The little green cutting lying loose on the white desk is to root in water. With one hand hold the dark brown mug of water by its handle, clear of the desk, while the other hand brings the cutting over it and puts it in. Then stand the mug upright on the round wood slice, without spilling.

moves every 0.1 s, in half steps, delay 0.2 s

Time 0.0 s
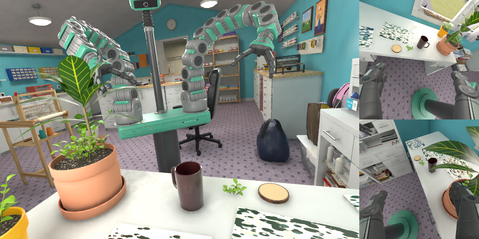C516 R442512428566567465444511418126t500425646i512574647m488574647e375441506 L572511439448567447415465540126t500575645i512426647m488426647e587444532

hold
R508506499502502500500t500506500i500494500m500494500
R521516497506504501500t500512500i500489500m500489500
R538528492510508504500t500511500i500489500m500489500
R553538489515514507500t500510499i500490499m500490499
R560546484519520507500t500507500i500489500m500489500
R560546480519526509500t500506500i500489500m500489500
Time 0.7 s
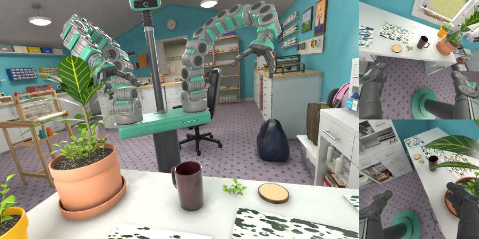C516 R448516427563570466441514421109t500436646i512562647m488562647e378439503 L572511439448567447415465540126t500575645i512426647m488426647e587444532

R559546478516528511500t500505500i500488500m500488500
R554542479514530511500t500506500i500489500m500489500
R550540480512532510500t500507500i500489500m500489500
R546538479509534510500t500508500i500488500m500488500
R546540481505536509500t500509500i500488500m500488500
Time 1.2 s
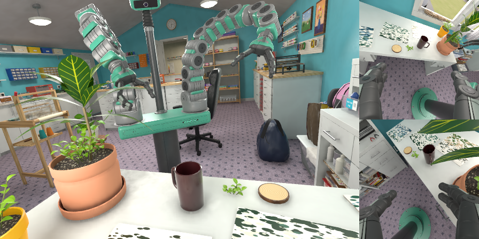C516 R462528421548580464423520440083t500446646i512546647m488546647e402433490 L572511439448567447415465540126t500575645i512426647m488426647e587444532

R542538481503536509500t500509500i500488500m500488500
R540538482501534508500t500509500i500488500m500488500
R538536480497534508500t500509500i500488500m500488500
R534536479493536505500t500511500i500494500m500494500
R532538479491536505500t500512500i500495500m500495500
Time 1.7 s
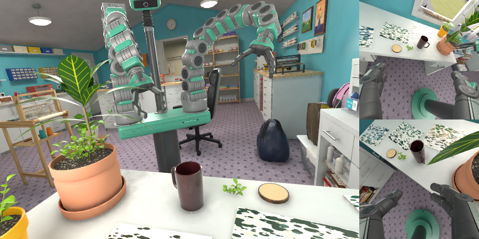C516 R472537416531585457408516464056t500457646i512531647m488531647e433433488 L572511439448567447415465540126t500575645i512426647m488426647e587444532

R528540476489534502500t500512500
R527540474486532500500t500503499i500496499m500496499
R525544474484532497500t500512496i500489497m500489497
R523548470483532495500t500504500i500499500m500499500
R523552463483530493500t500508498i500496499m500496499
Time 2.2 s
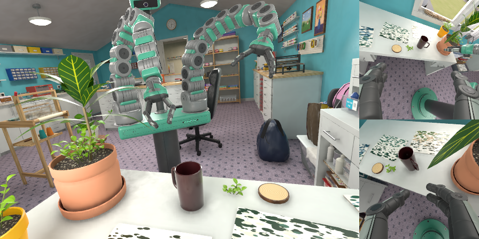C516 R480548409512581442401511496032t500472645i512521646m488521646e462444491 L572511439448567447415465540126t500575645i512426647m488426647e587444532

R520562457483528491500t500499501i500505501m500505501
R519566446484526489500t500499501
R516572440485520491500i500504501m500504501
R511568437489512492500
R507560438493506495500e501542401
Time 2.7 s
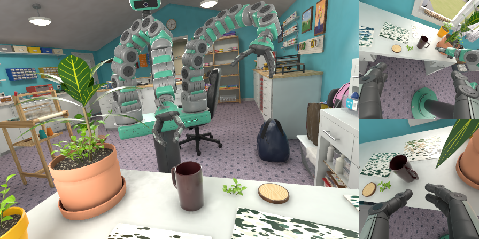C516 R485563397501571430404519519026t500477645i512521646m488521646e483462487 L572511439448567447415465540126t500575645i512426647m488426647e587444532

R503548448494502497500e495534420
R500532464e492524442
R498520477e488512461
Re491504480
R498502498
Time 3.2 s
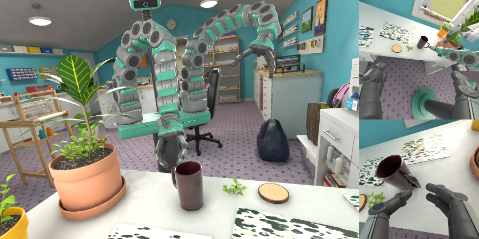C516 R487576385499567426405523522028t500477645i512522647m488522647e486473467 L572511439448567447415465540126t500575645i512426647m488426647e587444532

hold
hold
R500500498
R500508490
R501516482
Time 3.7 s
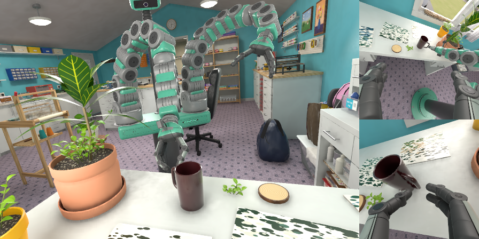C516 R487576384500567426405523522028t500477645i512522647m488522647e485473464 L572511439448567447415465540126t500575645i512426647m488426647e587444532

R502520474500498500500
R503520472
R502518476
R501514482
R500510488
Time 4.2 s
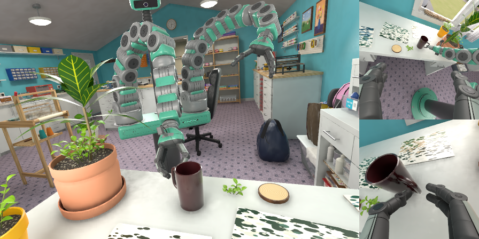C516 R487581379500568426405523521028t500477645i512522647m488522647e484476458 L572511439448567447415465540126t500575645i512426647m488426647e587444532

hold
hold
hold
Rt500505500i500495500m500495500
hold
Rt500505500i500495500m500495500
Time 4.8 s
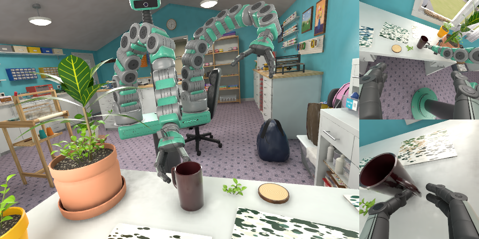C516 R487583377500567426405523521028t500477645i512522647m488522647e484478455 L572511439448567447415465540126t500575645i512426647m488426647e587444532

Rt500505500i500495500m500495500
Rt500505500i500495500m500495500
Rt500505500i500495500m500495500
Rt500501500i500495500m500495500
Rt500499500i500495500m500495500
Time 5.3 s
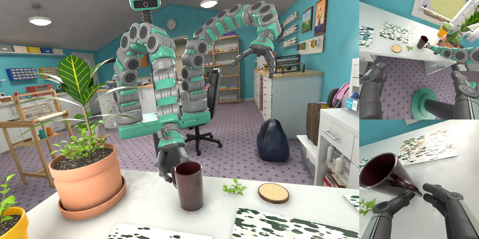C516 R487582377500567426405523521014t500484646i512515647m488515647e484478455 L572511439448567447415465540126t500575645i512426647m488426647e587444532

Ri500495500m500495500
Ri500495500m500499500
Rt500502500i500497500m500499500
Rt500511496i500495497m500493497
Rt500516493i500491495m500489495
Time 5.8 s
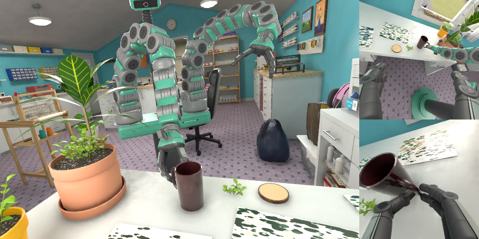C516 R487583377500567426405523521008t500484646i512509647m488510647e484478455 L572511439448567447415465540126t500575645i512426647m488426647e587444532

Rt500516493i500491495m500488495
R500496500t500517492i500489495m500486494
R502488498t500519490i500487493m500484492e502492511
R506480499t500522488i500485492m500482491e507490517
R512476500t500525486i500483491m500479489e510490522
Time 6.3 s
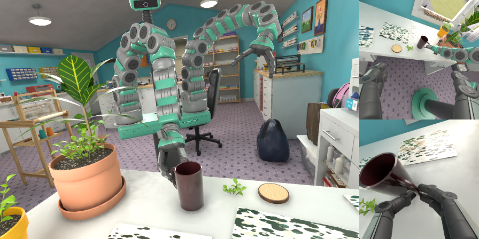C516 R487583377500568426405523521004t500487645i512506646m488509647e484478455 L572511439448567447415465540126t500575645i512426647m488426647e587444532

R512480502t500527484i500482490m500477488e508490522
R512482502e507494517
R508486501498500498500t500526485e504496511
hold
hold
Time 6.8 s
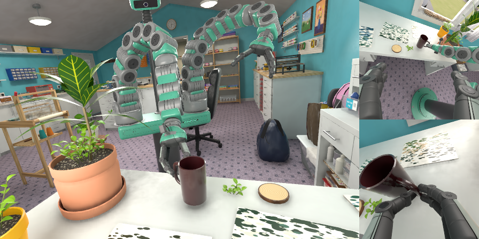C516 R489578377500568427405523521003t500487645i512505645m488509646e487476461 L572511439448567447415465540126t500575645i512426647m488426647e587444532

hold
R502494500 L494512487500502498500t500494500i500506500m500506500
R502488498498500498500 L488526474501504496500t500489500i500511500m500511500
R502484498 L479542456499508494500t500488500i500512500m500512500
R502484498 L475552443497510491500t500490500i500511500m500511500
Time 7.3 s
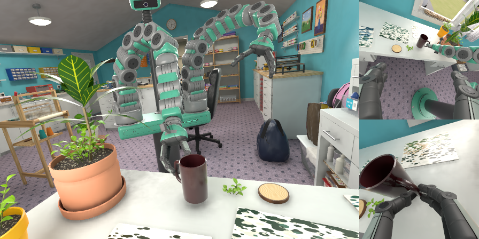C516 R490577377500568426405523521003t500487645i512505645m488509646e488476462 L572511438448567447415466540126t500574646i512427647m488427647e587444531

R503482496 L471562432498514489500t500493500i500511500m500511500
R505480493 L468568428498516487500t500494500i500511500m500511500
R508478489496500497500 L464570425497518483500t500495500i500511500m500511500
R509480485 L465568423495520481500t500494500i500511500m500511500
R509482481 L466570423497522481500t500493500i500511500m500511500
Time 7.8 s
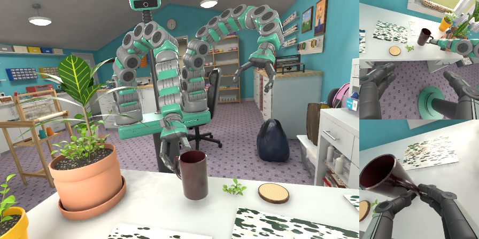C516 R490573376500568426405523521003t500487645i512505645m488509646e488475464 L565526423447570453418472550095t500558646i512446647m488446647e587450512

R514486480m500476487 L466572423497522481500t500492500i500504500m500504500
R514486478496500497500e525540533 L465572423497522481500t500491500i500505500m500505500
R513492482e522554538 L465572423495520481500t500491500i500504500m500504500
R509496483 L464570425495520483500t500500499i500501500m500501500
R513502486 L462574428497520483500t500495499i500507499m500507499
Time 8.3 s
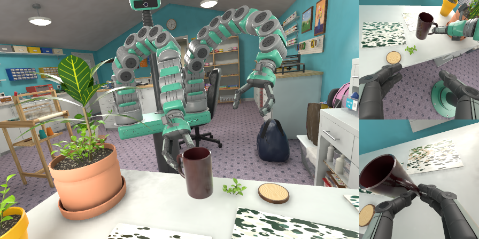C516 R494570372502567426405525520003t500487645i512505645m488509646e492478468 L556544403450578462426486566074t500548646i512457647m488457647e581459485

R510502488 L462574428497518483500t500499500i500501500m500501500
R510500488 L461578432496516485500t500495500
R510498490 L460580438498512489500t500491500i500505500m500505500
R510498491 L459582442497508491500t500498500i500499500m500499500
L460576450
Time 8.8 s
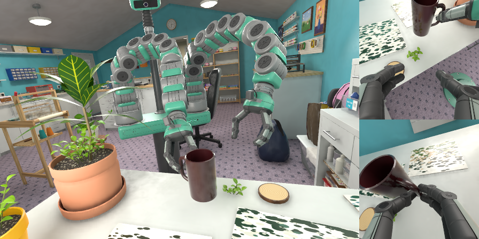C516 R495570368501566425405525520003t500487645i512505645m488509646e493486471 L547563385455583468438497579063t500543646i512462647m488462647e569471460

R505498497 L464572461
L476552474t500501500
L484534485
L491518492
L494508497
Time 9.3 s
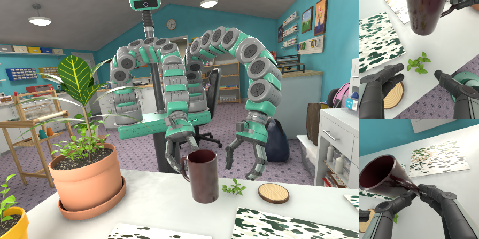C516 R496570367501566425405525521003t500487645i512505645m488509646e493489472 L537582373457585469441499581061t500540646i512461647m488461647e559486446

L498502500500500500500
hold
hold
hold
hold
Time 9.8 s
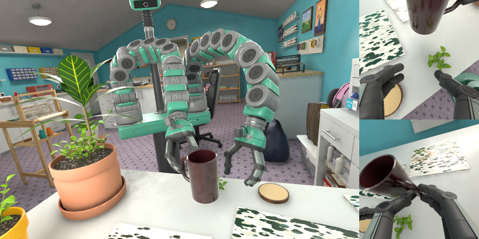C516 R496570367501566425405525520003t500487645i512505645m488509646e493489472 L536584373457585469441500581062t500540646i512461647m488461647e558487444

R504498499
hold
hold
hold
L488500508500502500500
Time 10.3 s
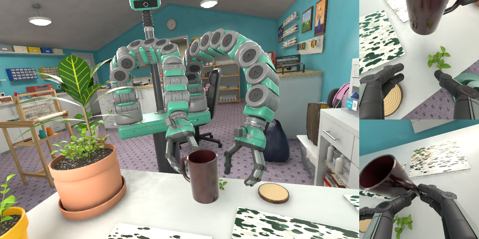C516 R496570367501566425405525520003t500487645i512505645m488509646e493490472 L536584373457585469441500581062t500540646i512461647m488461647e558487444

L473500518500504500500
Ri500483491m500475486 L459500527500506500500
L454500531500508500500
L461500528500508500500
L470498519
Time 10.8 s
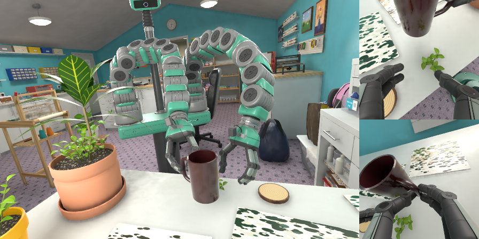C516 R496570367501566425405525520003t500487645i512505646m488509646e493490472 L531584376456585470443500582062t500540646i512461647m488461647e557486446

L482500511
L491500505500502500500
hold
hold
hold
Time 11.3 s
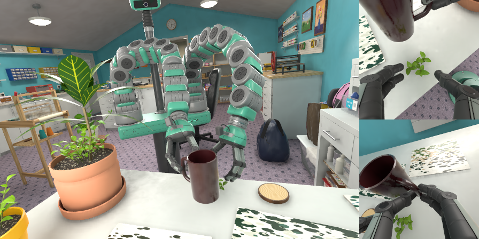C516 R496570367501566425405525521003t500487645i512505646m488509646e493490472 L525584380455585471446500584062t500540646i512461647m488461647e555483448

L494510497
L489520494
L484530489
L482532489
L483528491
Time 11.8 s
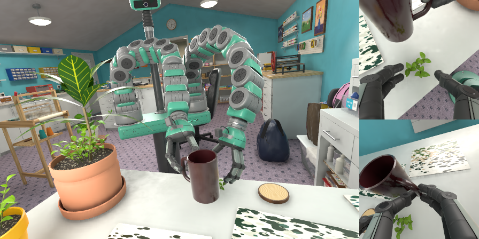C516 R496570367501566425405525520003t500487645i512505646m488509646e493490472 L524586380455585472447500585062t500540646i512461647m488461647e554485447

L487522494
L494514497
L498506500
L500502500
hold
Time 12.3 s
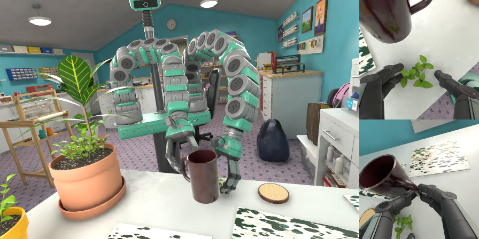C516 R496570367501566425405525520003t500487645i512505646m488509646e493490472 L520592377455585472447500585061t500540646i512461647m488461647e551490443

hold
Lt500497500i500503500m500503500
Lt500495500i500505500m500505500
Lt500495500
Lt500495500i500505500m500505500
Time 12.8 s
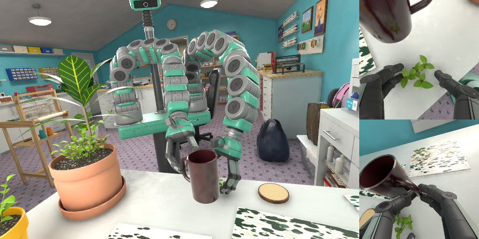C516 R496570367501566425405525520003t500487645i512505646m488509646e493490472 L520593377455585471447501585061t500540646i512461647m488462646e551490444

Lt500495500i500505500m500505500
Lt500495500i500505500m500505500
Lt500495500i500505500m500505500
Lt500495500i500505500m500505500
Lt500495500i500505500m500505500
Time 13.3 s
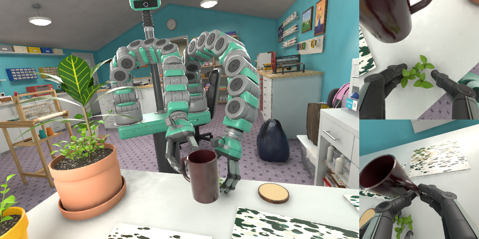C516 R496570367501566425405525520003t500487645i512505646m488509646e493490472 L520592377456585471447501585049t500533646i512468647m488465647e551490444

Lt500499500i500501500m500505500
Lm500505500
Lt500501500m500505500
Lm500505500
Lm500505500
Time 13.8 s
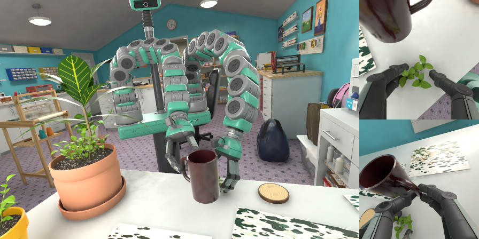C516 R496570367501566425405525520003t500487645i512505646m488509646e493490472 L520592377456585471447501585042t500529646i512471647m488469647e551490444

Lm500505500
Rt500525486m500474485 Lm500506500
Lt500496499i500503499m500502499
Lt500495499m500502499
L498500502i500503499m500502499
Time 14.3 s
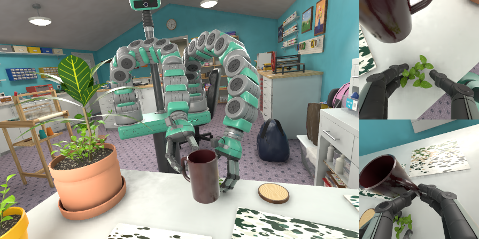C516 R496570367501566425405525520003t500487645i512505646m488509646e493490472 L520592377456585471447501585041t500530646i512471647m488472647e551490444

L500482502
L501460504m500503500
L503434507
L505412509500500502500
L505394509499500504500
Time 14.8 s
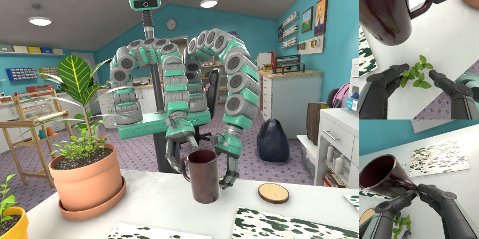C516 R496570367501566425405525520003t500487645i512505646m488509646e493490472 L520589378455585471447500584039t500528646i512472646m488472646e551487445

L507390509499500506500
L505388509497502506500
L504388503497500506500
L491398480497500506500
L477414456497502506500
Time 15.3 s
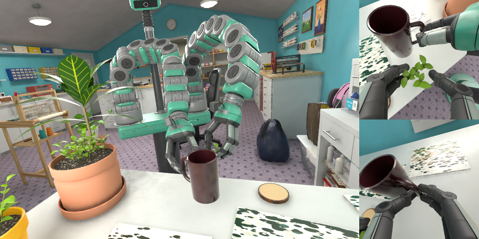C516 R496570367501566425405525521003t500487645i512505646m488509646e493490472 L521563380453583470446500584038t500528646i512473646m488473647e553469454

L466444425497502506500
L459474408499500506500
L457498407
L463506421
L477522447
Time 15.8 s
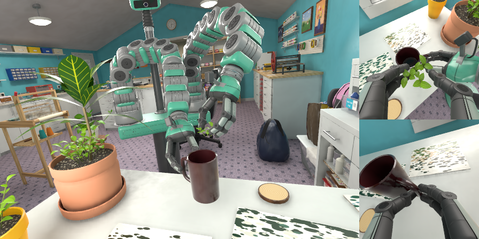C516 R496570367501566425405525521003t500487645i512505646m488509646e493490472 L515544367449581469447499585038t500528646i512473646m488473647e546465448

Ri500484492 L489530472
L496532489
L498526498498500500500
L500516500
L500508500498500500500
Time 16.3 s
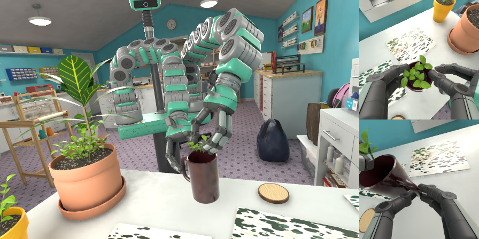C516 R496570367501566425405525520003t500487645i512505646m488509646e493490472 L510549355449580469447499585038t500528646i512473646m488473647e539475437

Lt500497499i500503500m500503499
hold
hold
Lt500498500i500501500m500501500
Lt500500501i500499500m500499500
